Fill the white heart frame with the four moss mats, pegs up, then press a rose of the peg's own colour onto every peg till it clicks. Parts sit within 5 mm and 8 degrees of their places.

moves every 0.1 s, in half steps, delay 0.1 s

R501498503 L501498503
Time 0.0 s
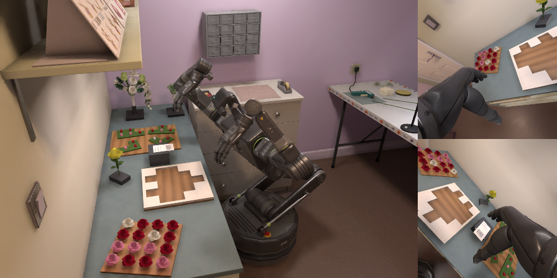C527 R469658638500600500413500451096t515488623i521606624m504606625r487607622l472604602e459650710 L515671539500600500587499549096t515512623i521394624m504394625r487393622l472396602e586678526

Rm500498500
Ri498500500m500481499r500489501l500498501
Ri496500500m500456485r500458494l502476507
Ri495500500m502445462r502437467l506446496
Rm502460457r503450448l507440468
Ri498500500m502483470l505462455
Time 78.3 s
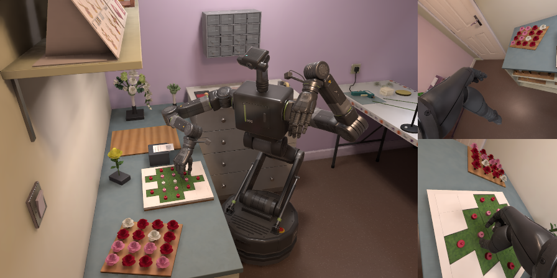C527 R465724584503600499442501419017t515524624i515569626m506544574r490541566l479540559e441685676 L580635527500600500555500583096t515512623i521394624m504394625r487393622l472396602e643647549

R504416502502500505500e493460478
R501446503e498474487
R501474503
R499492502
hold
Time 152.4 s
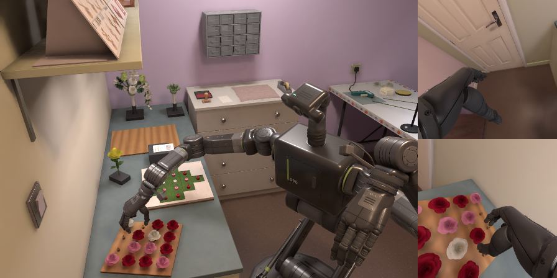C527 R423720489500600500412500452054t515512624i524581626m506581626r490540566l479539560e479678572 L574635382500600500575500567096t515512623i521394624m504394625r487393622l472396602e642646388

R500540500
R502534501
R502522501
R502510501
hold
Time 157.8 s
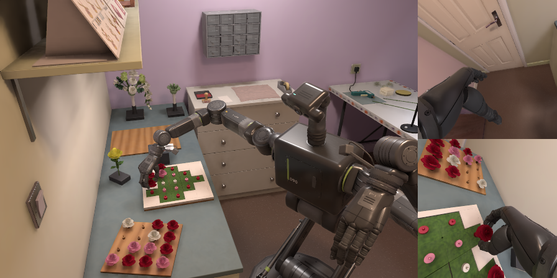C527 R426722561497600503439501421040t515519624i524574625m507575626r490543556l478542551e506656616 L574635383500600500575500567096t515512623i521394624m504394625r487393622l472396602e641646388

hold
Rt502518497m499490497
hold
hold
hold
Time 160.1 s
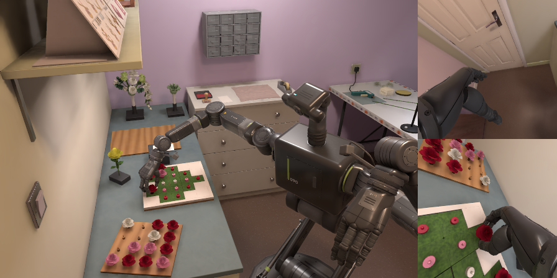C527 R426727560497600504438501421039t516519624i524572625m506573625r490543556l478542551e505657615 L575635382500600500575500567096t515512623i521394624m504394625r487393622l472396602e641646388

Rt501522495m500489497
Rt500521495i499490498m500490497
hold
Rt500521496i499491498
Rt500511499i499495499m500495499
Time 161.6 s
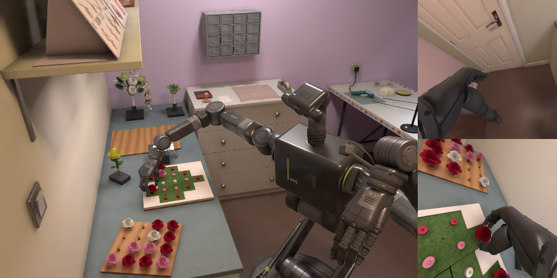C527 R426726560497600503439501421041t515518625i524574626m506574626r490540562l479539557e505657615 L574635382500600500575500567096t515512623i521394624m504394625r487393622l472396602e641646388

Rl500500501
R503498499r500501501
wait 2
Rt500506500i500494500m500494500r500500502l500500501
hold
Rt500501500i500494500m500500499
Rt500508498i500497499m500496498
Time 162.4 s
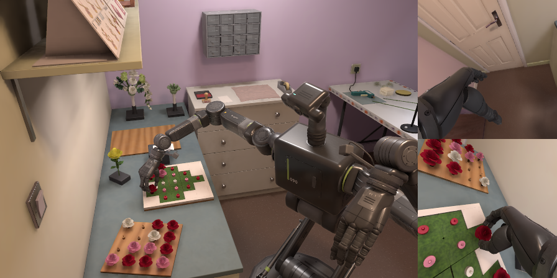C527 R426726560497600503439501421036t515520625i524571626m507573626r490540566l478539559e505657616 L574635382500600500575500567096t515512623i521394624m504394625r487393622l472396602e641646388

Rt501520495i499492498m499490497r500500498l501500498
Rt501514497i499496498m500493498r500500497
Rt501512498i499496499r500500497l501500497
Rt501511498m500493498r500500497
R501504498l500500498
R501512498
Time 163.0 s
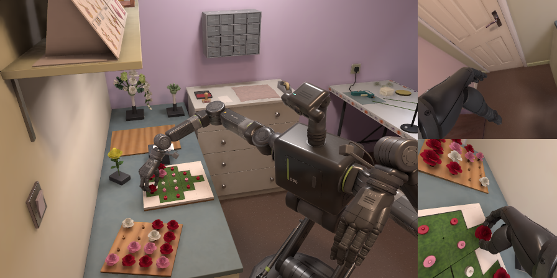C527 R426726560497600503439501421035t515521625i524570625m506572625r490540562l479539556e505657616 L574635382500600500575500567096t515512623i521394624m504394625r487393622l472396602e641646388

R502520501r500501498l500501498
R502528501m500494499l500501499
R502530501
R502530501
Rr500500501
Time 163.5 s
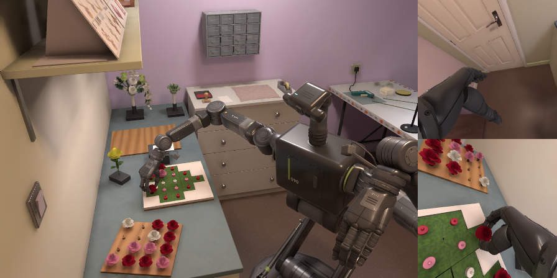C527 R426726560495600503438499421036t515520624i524569625m506572625r490541560l479540555e505657615 L575635382500600500575500567096t515512623i521394624m504394625r487393622l472396602e642646388

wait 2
R502518501
R502508501
R500498500501498498500r499501499
R502490501t501512498
R502490501l500500499
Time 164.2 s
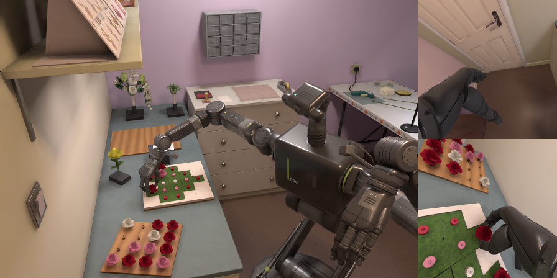C527 R426726560497600504439501421035t515521624i524570625m506572626r490541560l479540555e505657615 L574635382500600500575500567096t515512623i521394624m504394625r487393622l472396602e641646388

Ri499495499r500500499
Rt500511498r500500498l500500499
Rr500501498l501500499
hold
Rr500501499l500501499
Ri500495499r500501499l500501499
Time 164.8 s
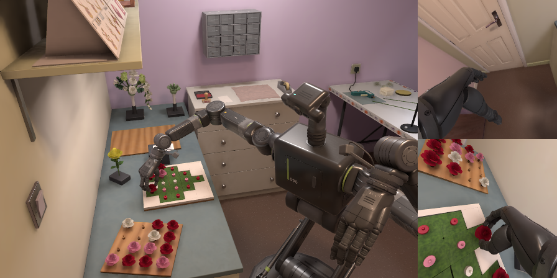C527 R426725560497600503439501421035t515521624i524570625m506572626r490543558l478541552e506656616 L574635382500600500575500567096t515512623i521394624m504394625r487393622l472396602e641646388

R500496500r500501498l500501499
Rl500500499
Rl500500499
R501496498
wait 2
R500502500
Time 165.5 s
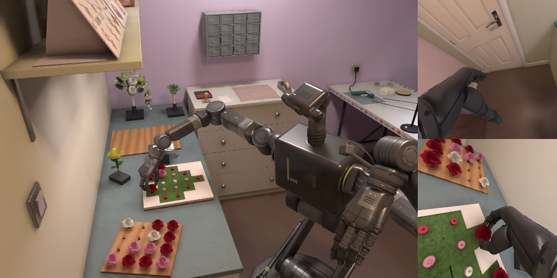C527 R426725560497600503439501421035t515521624i524570625m506572626r490543556l478542551e506657616 L574635383500600500575500567096t515512623i521394624m504394625r487393622l472396602e641646388

R502506501t500508499i499497500m500496499
Rt500503500i500499500m500499500
Rt500499500i500501500m500501500
Rt500499500i500502500m500502500
Rt500498500i500502500m500502500
Rt500498500i500503500m500503500
R501498498t500495500i500507500m500506500r500499501l500499501
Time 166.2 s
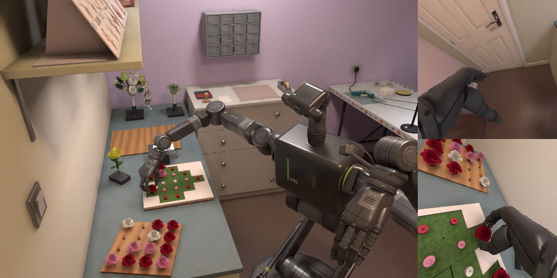C527 R426726560496600503439501421039t515519625i524571625m506574626r490543556l478542551e505657616 L574635382500600500575500567096t515512623i521394624m504394625r487393622l472396602e641646388

Rt500493500i500508500m500507500r500500503l500500503
Rt500496500r500498506l500499504
Rr500499503
Rr500497504l501498504
Rm500500499r500498503
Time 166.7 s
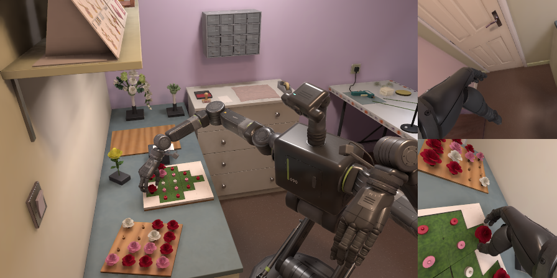C527 R426726560497600504439501421053t515513625i524580625m506581626r490541561l478540555e505657615 L574635382500600500575500567096t515512623i521394624m504394625r487393622l472396602e641646388

R502496501r500499503l501499503
R502482501r500500502e504506505
R503462499l500500502
R505438487500504500500r500501502
R511428472500508500500
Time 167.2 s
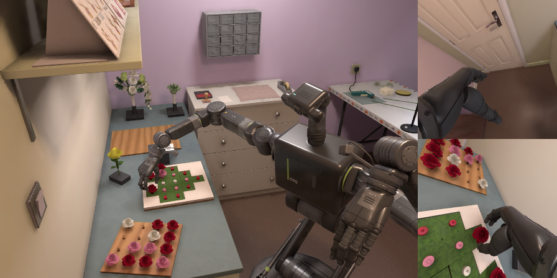C527 R426721560497600503439501421053t515513625i524580625m506581625r490540565l478539559e506657616 L574635383500600500575500567096t515512623i521394624m504394625r487393622l472396602e642646388

R517442439498512499500
R525470411498514499500
R530492393499516497500
R530496393498516499500
R530498393496518498500
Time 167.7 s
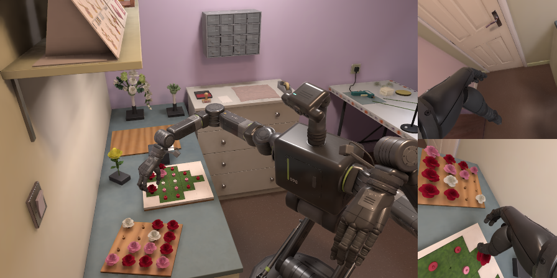C527 R431712541498600503430501429053t515513625i524580625m506581625r490540566l478539560e503659614 L574635382500600500575500567096t515512623i521394624m504394625r487393622l472396602e642646388

R531498396496518498500
R532498394496518498500
R531498396498516499500
R530506398498516499500
R528516406498516499500
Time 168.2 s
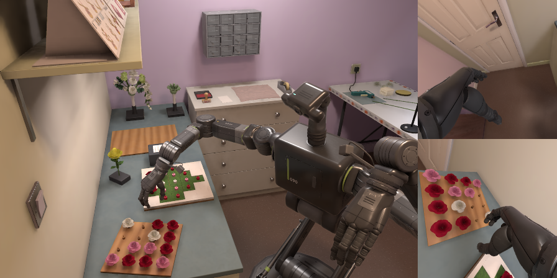C527 R437712515499600501420500439053t515513625i524580625m506581625r490540566l478539560e492667602 L574635382500600500575500567096t515512623i521394624m504394625r487393622l472396602e642646388

R519532435498512499500
R511538467498506499500
R504528493
hold
R501498503
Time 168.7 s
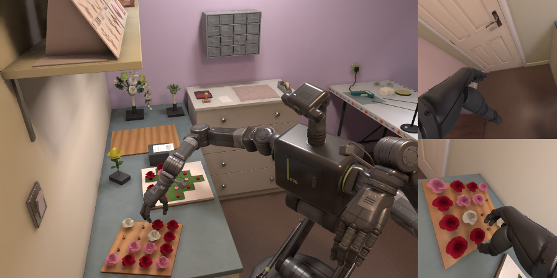C527 R440719503500600500416500445053t515513625i524580625m506581625r490541566l478539560e486675592 L574635382500600500575500567096t515512623i521394624m504394625r487393622l472396602e642646388

hold
hold
R504510500497500505500
R509524500494500511500
R509534500492500511500
R504536500493500510500t500503500i499497500m500498500
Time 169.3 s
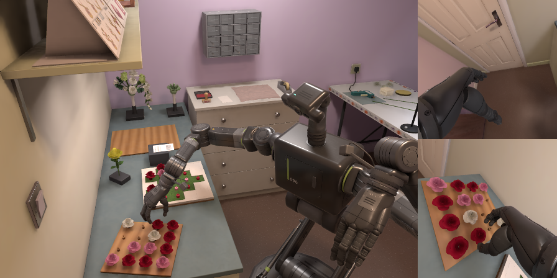C527 R441722503497600498416497445053t515513625i524580625m506581625r490541566l478539560e487675593 L574635382500600500575500567096t515512623i521394624m504394625r487393622l472396602e642646388

R502530501t500505500i499495500m500495500
R500522500t500505500i500495500
R500510500t500505500i500495500m500495500
Rt500504500i500495500m500496501
R502498501t500505500i500495500m500496501
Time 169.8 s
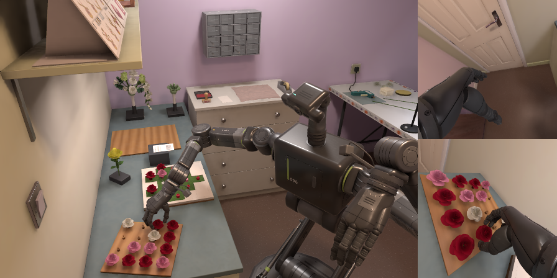C527 R441729503493600495417491445042t515518625i524575626m506576625r490541566l478539560e488676594 L574635382500600500575500567096t515512623i521394624m504394625r487393622l472396602e642646388

Rt500500499i500499500m500495500
Rt500505499i500498499m500498499r500500499l501500499
Rt500511498i499495499m500496498r500500497l501500497
Rt501514498i499494499m500496498
Rt501511498i499496499r500500497l501500497
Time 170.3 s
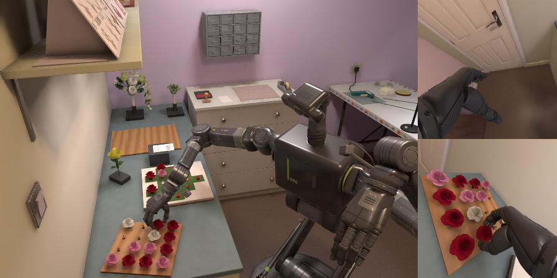C527 R441729503493600495417491445039t515519624i524572625m506573626r490540566l479539559e488676594 L574635382500600500575500567096t515512623i521394624m504394625r487393622l472396602e642646388

Ri500495499m500495499r500500497l501500497
R502488501r500500497
R502470501t500510498i499494499r500500497l500500498
R502442505i499494499m500494498r500500497l500500498
R502416513500498500500t500511498m500493498l500500498e502468513
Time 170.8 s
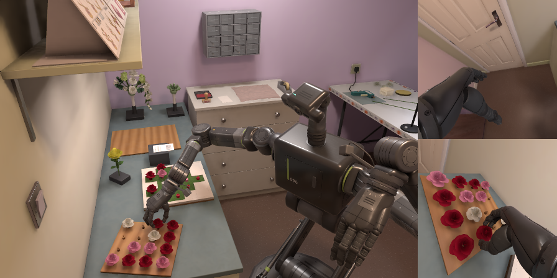C527 R441728503493600495417491445037t516521624i524572625m506574625r490540561l479539555e488676595 L574635382500600500575500567096t515512623i521394624m504394625r487393622l472396602e642646388

R502418539500494500500r500501497l500501498
R504446577500492500500
R504478607500490500500t501512498i499494499l500501499
R505492618500490500500t501513498m500493498r499501499l500501499
R505498618500490500500
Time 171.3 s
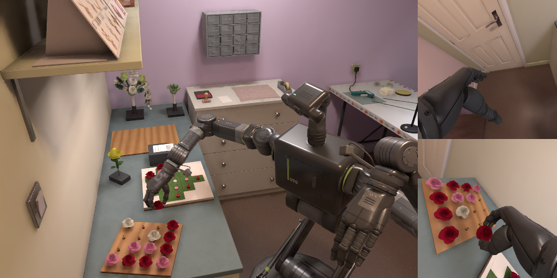C527 R442712516493600495419491441037t515521624i524571625m506574625r491541557l479540552e495665606 L574635382500600500575500567096t515512623i521394624m504394625r487393622l472396602e642646388

R506498616500490500500t501514498i499493499m500492498r499502499l500501499
R506498616500490500500e577442550
R506498616500490500500t501514497e575452542
R503496617500490500500e571464536
R502496619500490500500
